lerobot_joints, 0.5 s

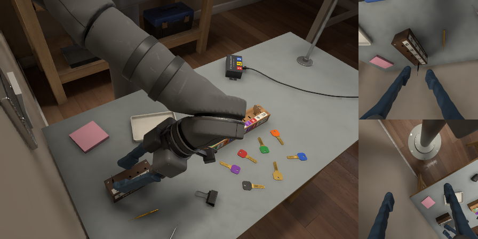R joints 127 -9 -91 95 156 -97 71, 290 178 1146, 0 0 -100, -85 52 0, 124. L joints 99 23 111 91 51 130 -24, 398 597 937, 47 -45 -76, 69 72 0, 38. Camera 523 850 1417, -49 -45 -74, -72 69 6
{"right_j1.pos": 126.9, "right_j2.pos": -9.0, "right_j3.pos": -91.1, "right_j4.pos": 94.7, "right_j5.pos": 155.6, "right_j6.pos": -97.0, "right_j7.pos": 71.3, "right_grip.pos": 100, "left_j1.pos": 99.3, "left_j2.pos": 23.5, "left_j3.pos": 110.6, "left_j4.pos": 91.1, "left_j5.pos": 50.7, "left_j6.pos": 129.9, "left_j7.pos": -23.6, "left_grip.pos": 30}

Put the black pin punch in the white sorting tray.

{"right_j1.pos": 126.9, "right_j2.pos": -9.0, "right_j3.pos": -91.1, "right_j4.pos": 94.8, "right_j5.pos": 155.6, "right_j6.pos": -97.0, "right_j7.pos": 71.2, "right_grip.pos": 100, "left_j1.pos": 94.8, "left_j2.pos": 20.2, "left_j3.pos": 112.8, "left_j4.pos": 91.5, "left_j5.pos": 56.7, "left_j6.pos": 128.9, "left_j7.pos": -22.0, "left_grip.pos": 30}
